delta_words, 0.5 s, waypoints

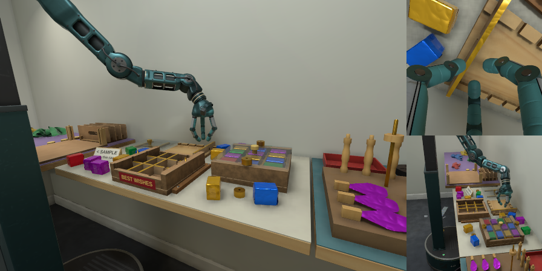R -6 181 800, -1 100 0, -88 0 47, 27, tips 0 -22 153, 19 11 153, -19 11 153. Base. Camera 261, -1 21 98, 100 4 0

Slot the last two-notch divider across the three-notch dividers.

R down 26 tipaway 0 open 1t500500500i500500500m500500500 B500500500
